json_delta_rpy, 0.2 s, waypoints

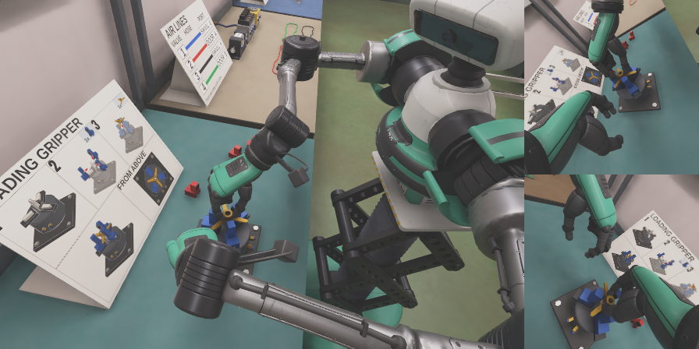R 484 172 140, 2 3 -100, 94 35 3, 6, tips 16 31 125, 16 61 126, 6 44 66, -10 42 59, -21 40 54. L 510 308 147, 0 2 -100, -33 94 1, 41, tips 15 -19 124, 24 -75 125, 6 -75 125, -10 -40 66, -21 -39 60. Base. Camera 461 548 634, -7 -71 -70, -99 0 10

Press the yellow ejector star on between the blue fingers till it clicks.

{"right": {"position": {"x": 0.0, "y": 0.0, "z": -12.0}, "rotation": {"roll": -0.3, "pitch": 0.6, "yaw": 0.5}, "grip": 0.00, "thumb": {"thumb_x": 0.9, "thumb_y": 8.2, "thumb_z": -2.1}, "index": {"index_x": 1.0, "index_y": -8.3, "index_z": -2.3}, "middle": {"middle_x": -0.1, "middle_y": 0.0, "middle_z": -0.2}, "ring": {"ring_x": -0.1, "ring_y": 0.2, "ring_z": 0.0}, "little": {"little_x": 0.4, "little_y": -0.5, "little_z": 0.6}}, "left": {"position": {"x": -0.2, "y": -0.3, "z": -0.9}, "thumb": {"thumb_x": -0.5, "thumb_y": -0.2, "thumb_z": 0.0}, "index": {"index_x": 0.0, "index_y": -0.1, "index_z": -0.2}, "middle": {"middle_x": 0.0, "middle_y": 0.0, "middle_z": -0.1}, "ring": {"ring_x": -0.1, "ring_y": -0.9, "ring_z": -0.6}, "little": {"little_x": 0.4, "little_y": -0.1, "little_z": -0.6}}, "base": {"forward": 0.1, "left": 0.1, "turn_left": 0.0}}
